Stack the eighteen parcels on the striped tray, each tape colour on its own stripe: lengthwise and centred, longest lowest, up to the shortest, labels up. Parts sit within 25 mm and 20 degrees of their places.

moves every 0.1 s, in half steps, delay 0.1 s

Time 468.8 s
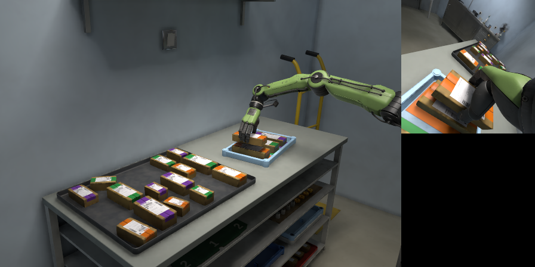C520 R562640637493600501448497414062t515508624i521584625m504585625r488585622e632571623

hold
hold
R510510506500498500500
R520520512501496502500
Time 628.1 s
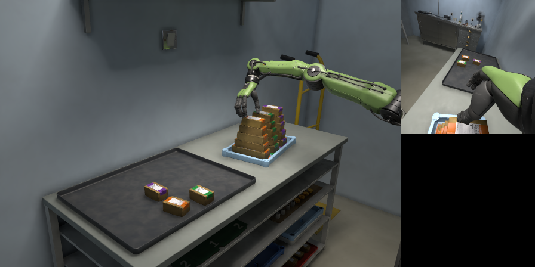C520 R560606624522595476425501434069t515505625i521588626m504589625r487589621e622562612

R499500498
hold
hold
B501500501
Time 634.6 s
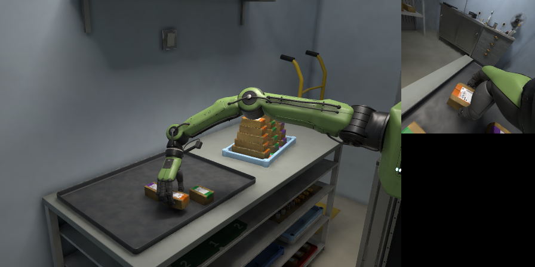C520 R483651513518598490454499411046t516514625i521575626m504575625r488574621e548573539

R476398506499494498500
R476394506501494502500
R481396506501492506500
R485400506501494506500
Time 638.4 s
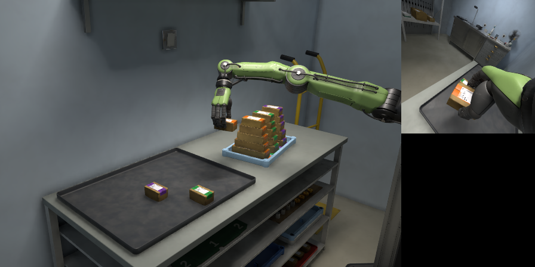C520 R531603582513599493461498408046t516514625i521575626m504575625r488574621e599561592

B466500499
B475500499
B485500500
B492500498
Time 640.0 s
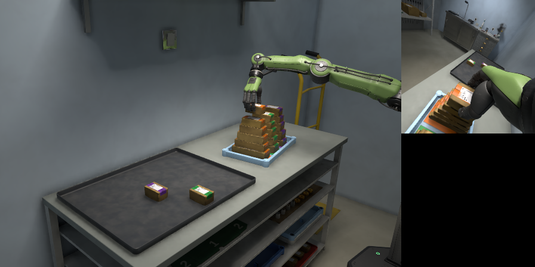C520 R567604640512599491447499415046t516514625i521575626m504575625r488574621e637561639

hold
hold
R494510490500502500500m501495499r499497500
R489520481
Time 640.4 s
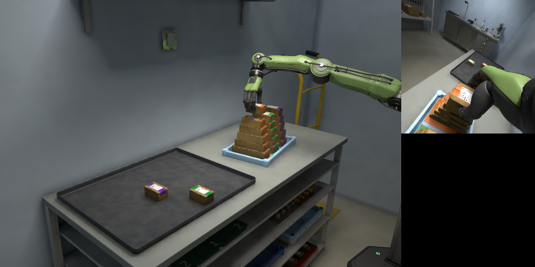C520 R567604640512599491447499415046t516514625i521575626m504575625r488574621e637561640

R489528485500502500500
R494530494
R500524500
R501516502
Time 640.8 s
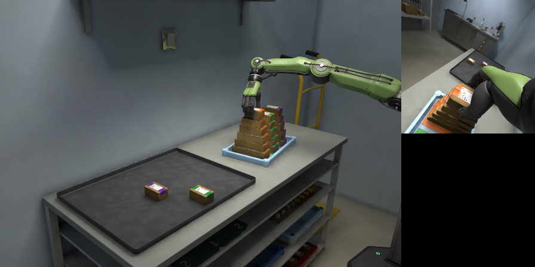C520 R565608638512599491446499416046t516514625i521575626m505575625r487574622e637562640

hold
hold
hold
Rt500513498i500493499m500497499
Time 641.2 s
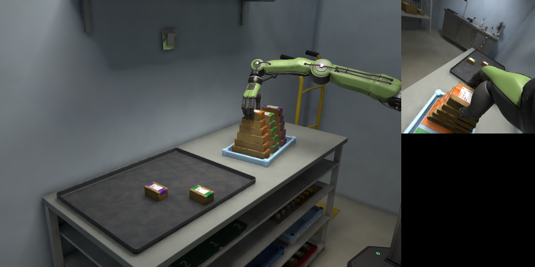C520 R566610638512599491446499416046t516514625i521575626m505575625r487574622e637562640

Rt500504500i500498500m500499500r500499500
R501502502t500499500i500501500m500501500r500501500
R501498502t500498500i500502500m500502500r500503500
R499486503t500497500i500503500m500504500r500504500
R500470500t500496500i500504500m500504500r500504500
R499450498500504500500t499492500i500510500m500510500r500511500
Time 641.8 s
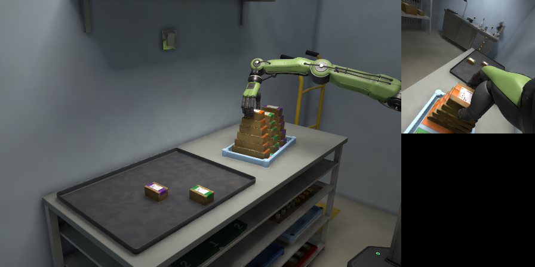C520 R565609638512599491446499416053t516511625i521578626m505578625r487578622e637562640

R496440497501510497500t499496500
R492454493501520493500i500505500r501507500
R488478491499528489500
R486492492498530488500
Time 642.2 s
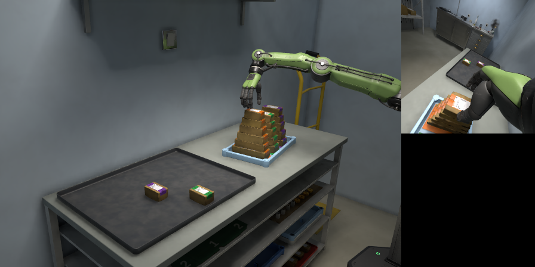C520 R564599637514598489437501422066t515506625i521587626m505587625r487588622e636559637

R487498493498528488500
R490500494499522489500
R492502493500518491500
R493500495499514494500
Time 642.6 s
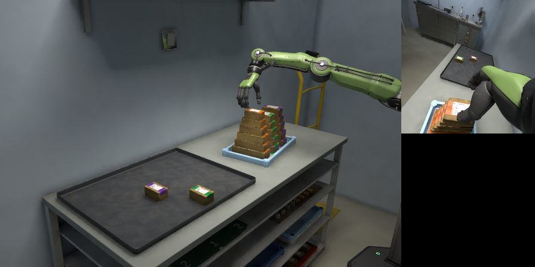C520 R562598636520597484424505435066t515506625i521587626m505587625r488588622e635559636

R495500498500510496500
R497500499
R499500498500500500500
hold
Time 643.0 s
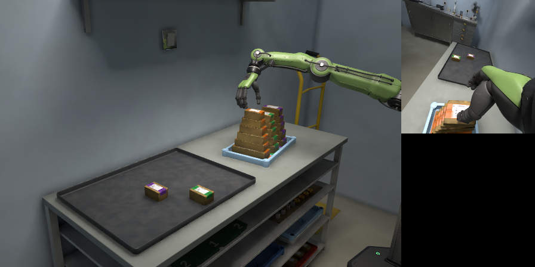C520 R561598635522596483420507440066t515506625i521587626m505587625r488588622e634559635

hold
B501500501
B506500504
B517500510
B530500517
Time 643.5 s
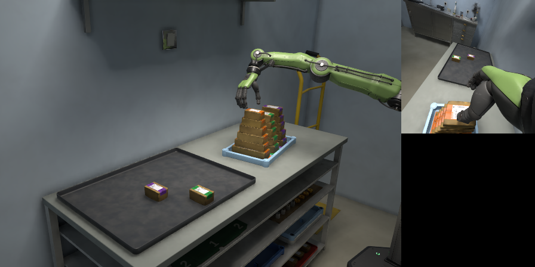C520 R561598634522596483421507439066t515506625i521587626m505587625r488588622e634559634

B542501525
R495502491 B551502531
B558502533
B564502533
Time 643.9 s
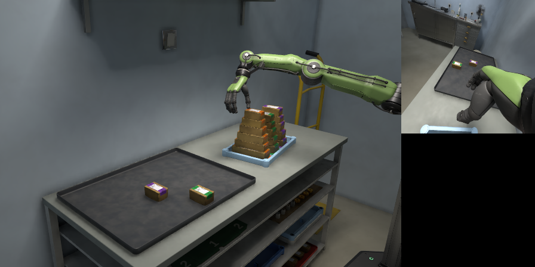C520 R545598611523596484425507434066t515506625i521587626m505587625r488588622e618559616

B566502535
B565502536
B562502534
B557502531
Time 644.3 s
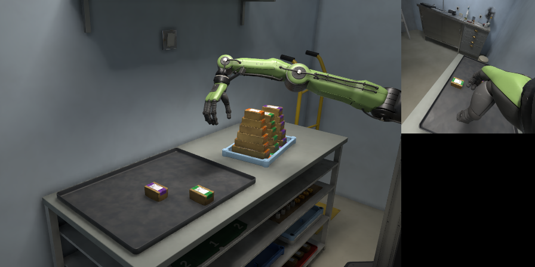C520 R522599571524596487432507427066t515506625i521587626m505587625r488588622e594559584

B550502527
B540501521
R502498503 B529501514
R504498507 B516501507
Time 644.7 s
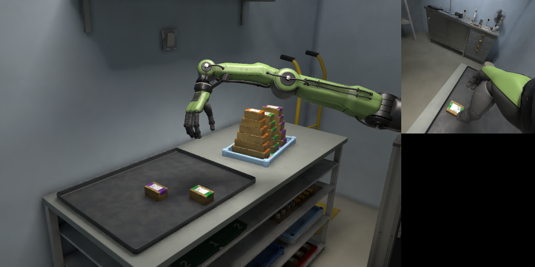C520 R508598540525596489438508422066t515506625i521587626m505587625r488588622e578559556

hold
hold
hold
hold
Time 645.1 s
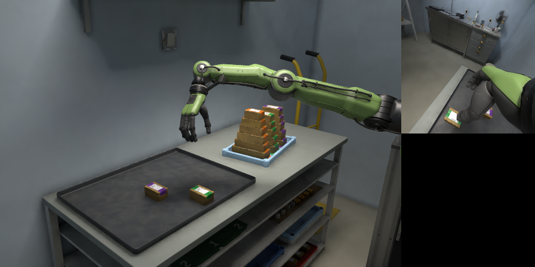C520 R504598533526596489439507421066t515506625i521587626m505587625r488588622e575559552

R498500497
hold
hold
hold
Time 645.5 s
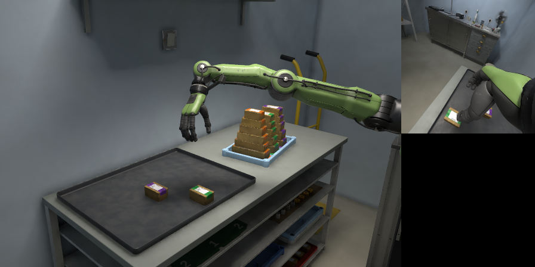C520 R504598533525596489439507421066t515506625i521587626m505587625r488588622e575559552

hold
R500526500499500498500 B500500500
R501556502497500499500
R499582503496500500500
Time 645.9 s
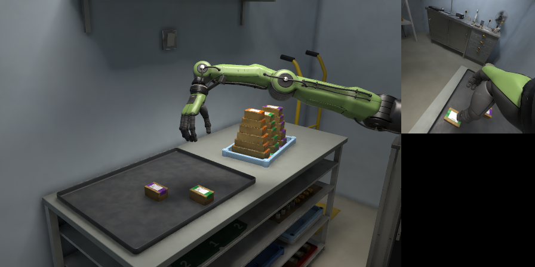C520 R504600533526596489439507421066t515506625i521587626m505587625r488588622e575560552

R499596503
R502604499497502504500
R503606498499502507500
R503602498500504509500
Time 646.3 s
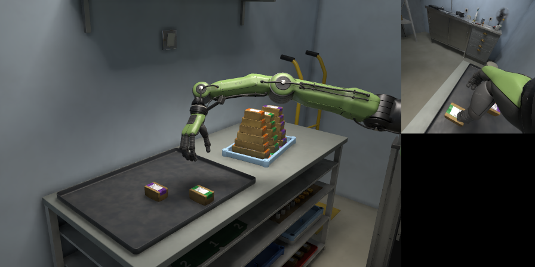C520 R504617533526596487439506421066t515506625i521587626m505587625r488588622e576564558

R503596498503504510500
R505586497504504511500
R505576497505504513500
R504564495507504512500
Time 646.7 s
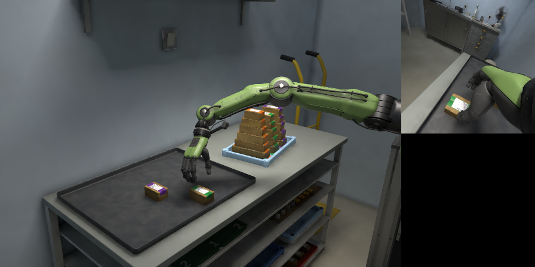C520 R505640533518598488437502423066t515506625i521587626m505587625r488588622e577568563

R504554495507502512500
R504542495506502510500
R505534497505502509500
R503524498503502505500
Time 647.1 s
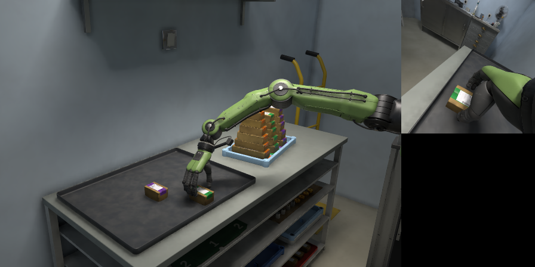C520 R506653532510599492435500424066t515506625i521587626m505587625r488588622e577570565

R502514499502502503500
R502506499
hold
R500500500
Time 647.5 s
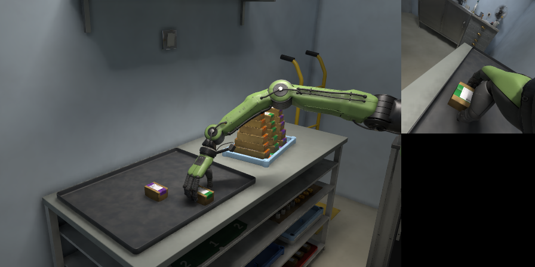C520 R506656532507600494434500425066t515506625i521587626m505587625r488588622e577571566

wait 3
Rt500505500i500497500m499495500r500496500
hold
Rt500505500i500496500m500495500r500496500
Rt500504500i500496500m500495500r500495500
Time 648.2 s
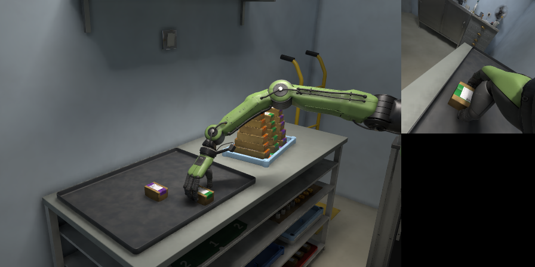C520 R506656532507600494434500425059t515510625i521584626m504583625r488584622e577571566

Rt500504500i500496500m500495500r500495500
Rt500504500i500496500m500495500r500495500
Rt500504500i500495500m500495500r500495500
Rt500504500i500495500m500495500r500495500
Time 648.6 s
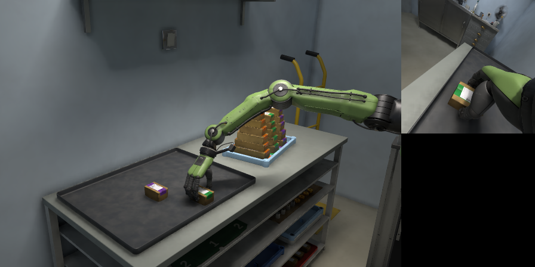C520 R506656532507600494434500425050t515514625i521580626m504578625r488579622e577571566

Rt500499500i500494500m500500499r500494500
Rt500501500i500498500m500499500r500494499
Rt500508499i500497499m500498499r500499499
Rt500516498i500495499m500496500r500499499
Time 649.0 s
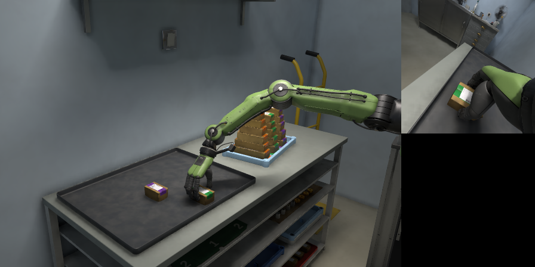C520 R506656532507600494434500425049t516512625i521576626m504576625r488574622e577571566

Rt500520497i500492498m500495499
Rt500517497
R500492500499500498500t500517497i500490498m500494498
R500480500497498495500m500494499
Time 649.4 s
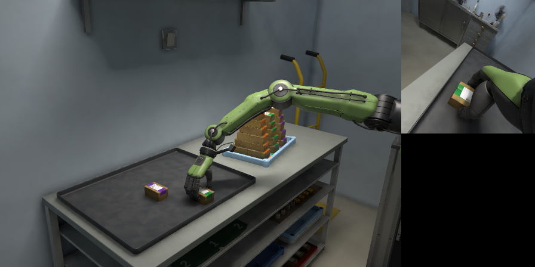C520 R506656532507600494434500425046t516515624i521576625m504576625r488575622e577571566

R496462500495494491500
R495440503494492490500
R493420508493486492500
R493402513496476497500
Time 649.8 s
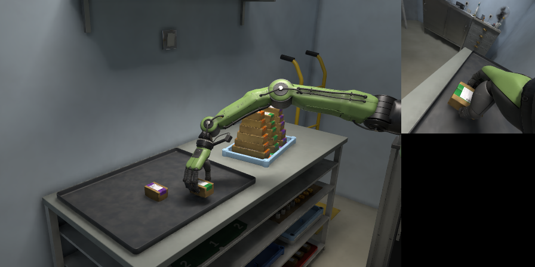C520 R505647532513599490438501422045t516515624i521576625m504575625r488575622e577570565

R497394515498470501500
R501392518500466504500
R506392519501466506500
R513392523501468506500
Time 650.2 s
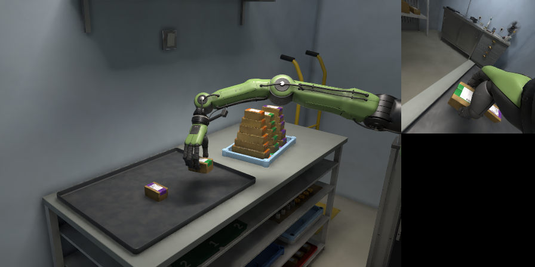C520 R505625536513599492457499410045t516515624i521576625m504575625r488575622e576566561

R518396520501468506500
R521406518501472506500
R522420515501476506500
R521434513501480506500
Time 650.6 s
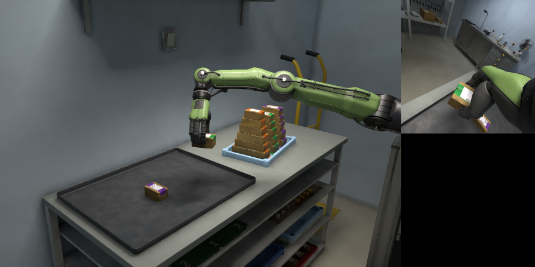C520 R508604540509599496477498403045t516515624i521576625m504575625r488575622e576562557

R517448509502484503500
R513464507502490503500
R509480504501494502500
R505492502
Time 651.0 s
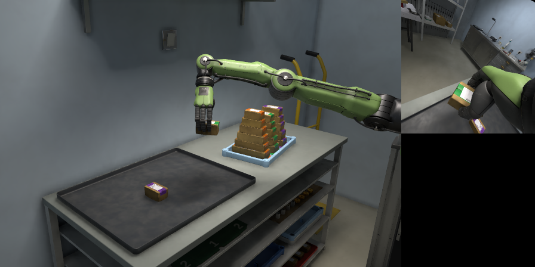C520 R511594542506600497487498401045t516515624i521576625m504575625r488575622e576559555

hold
hold
B499500499
B493500493
B482500481
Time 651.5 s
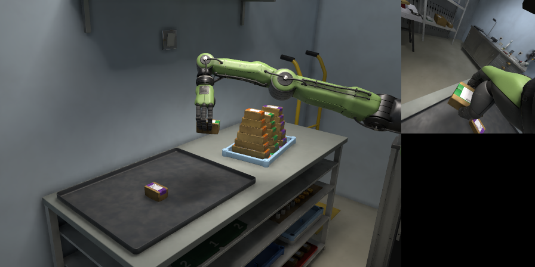C520 R511593543506600497488498401045t516515624i521576625m504575625r488575622e576559555

B468501467
R506496510 B455502455
Rt499517497m501494498 B446502447
R506496506 B440503441
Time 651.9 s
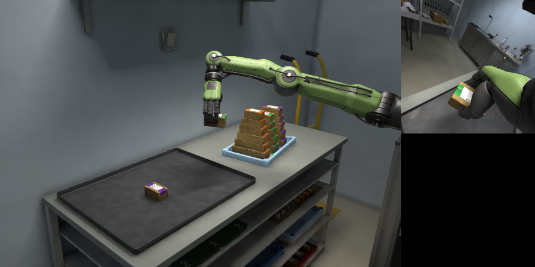C520 R521594569506600497479499402045t516515624i521576625m504575625r488575622e587559575

B437504436
B436504435
B439503440
B445503445
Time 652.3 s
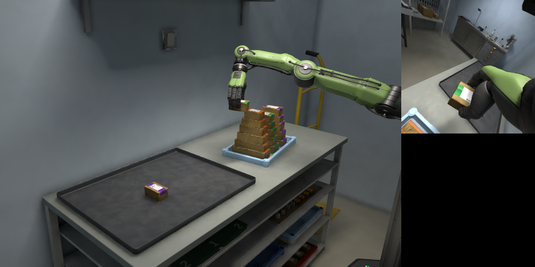C520 R545593616506600496463498407045t515515624i521575625m504575625r488575622e615559616

B454502453
B465502465
B477501478
R493500492
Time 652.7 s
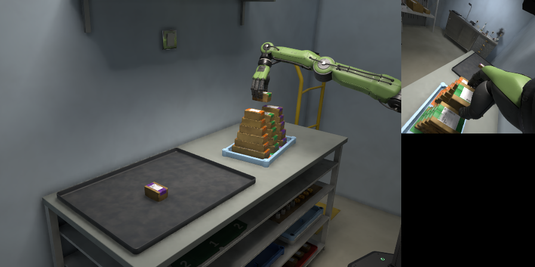C520 R579593659504600495449498414045t515515624i521575625m504575625r488575622e642559643

R492500490
hold
hold
hold
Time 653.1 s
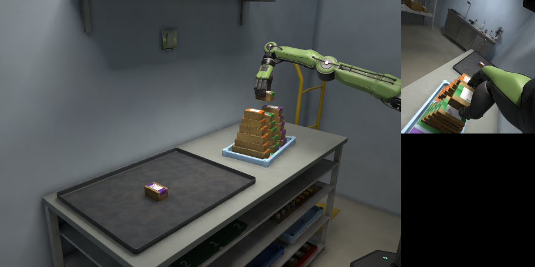C520 R580593660505600495448498415045t515515624i521575625m504575625r488575622e645559645

hold
hold
hold
hold
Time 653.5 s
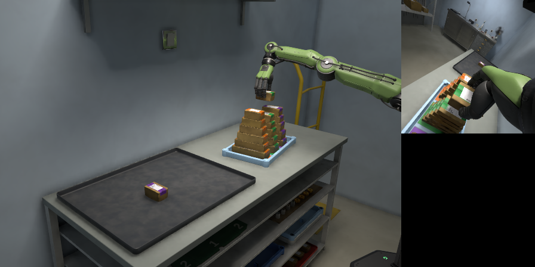C520 R581593661505600495447498415045t515515624i521575625m504575625r488575622e645559645

hold
R499520498499500498500
R496542497
R497556499498500497500
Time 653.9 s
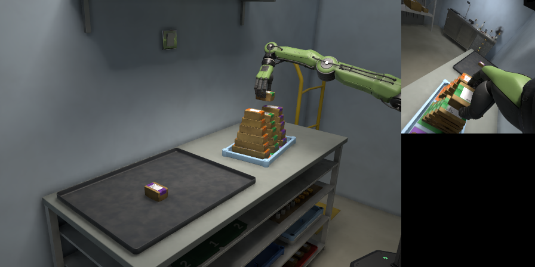C520 R581595661505600495447498415045t515515624i521575625m504575625r488575622e645560646

R498556501
R500550500t501517497i499491499
R499538498500500500500e505510509
R499528498
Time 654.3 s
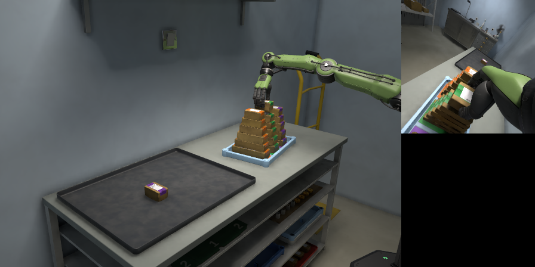C520 R581606661507600494447498415045t515515624i521575625m504575625r488575622e646563648

R500516500
R503512501
R500504500
hold
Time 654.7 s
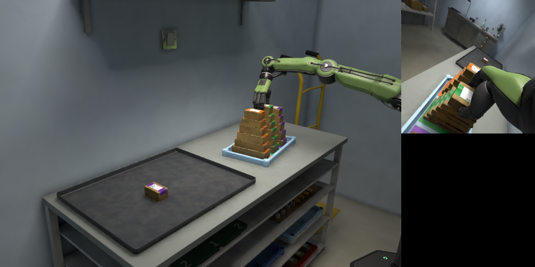C520 R581610661507600494447498415045t516515624i521575625m504575625r488575621e647563649

hold
R500500500
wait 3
R500502500t500510499i500494499m500496499r500499500
Rt500502500i500499500m500499500r500499500
Rt500499500i500501500m500501500r500501500
Rt500498500i500503500m500503500r500503500
Rt500497500i500504500m500504500r500504500
Rt500495500i500507500m500507500r500508500
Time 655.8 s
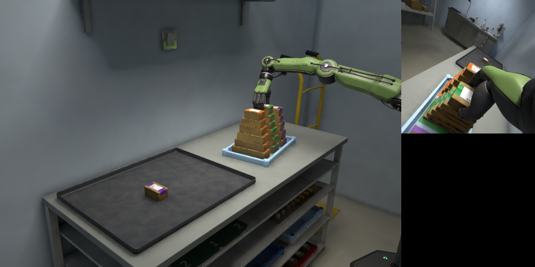C520 R580610661507600494447498415049t516513624i521577625m504577625r487576622e647563649

Rt500494500i500508500m500508500r500509500
Rt499496500
hold
hold
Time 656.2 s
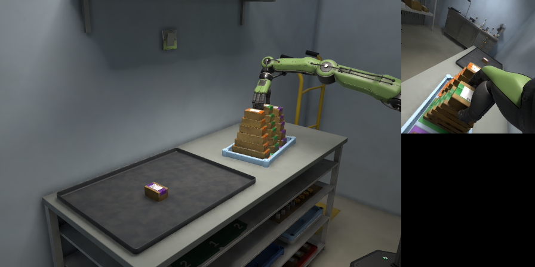C520 R580610661507600494447498415062t516508624i521585626m504584625r487585622e647563649

hold
R502498499
R502490499
R502478499
R499460498
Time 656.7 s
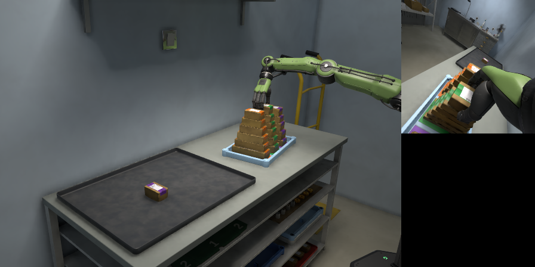C520 R581610661507600493447498415064t515507624i521586625m504586625r487586622e647563649

R501440497501500502500
R496434493503506501500
R481450483502520495500
R471472473499530489500
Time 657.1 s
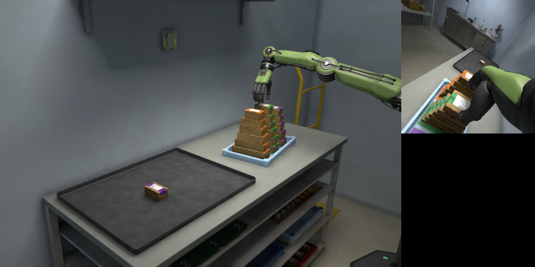C520 R580597660506600494444499417064t515507624i521586625m504586625r487586622e645560646

R468490472496530489500
R473500476497528490500
R478502480498522492500
R481502483499518494500
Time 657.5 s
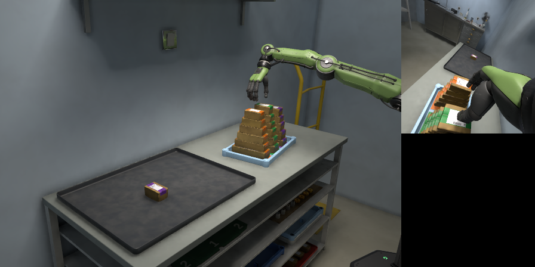C520 R574595655513599490428503431064t515507624i521586625m504586625r487586622e644558643

R486502487500514496500
R491502491498508497500
R497500495499504498500
hold
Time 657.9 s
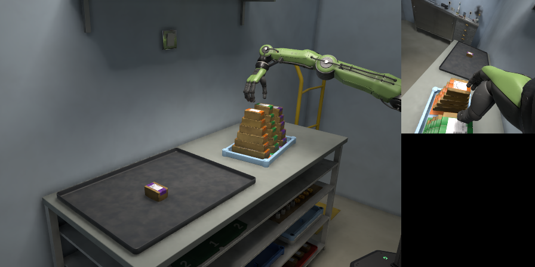C520 R571596652515598488422504437064t515507624i521586625m504586625r487586622e643557641

hold
hold
B501500500
B506500502
R500500500 B515500504
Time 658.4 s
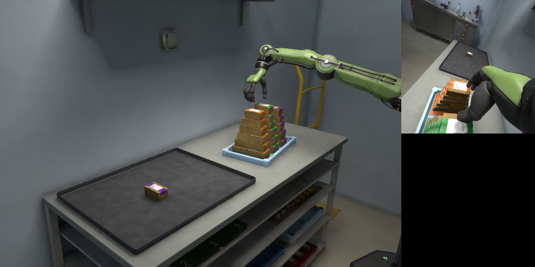C520 R571596652515598488422505437064t515507624i521586625m504586625r487586622e642557641

B525500505
B534500503
B541500504
B548499506
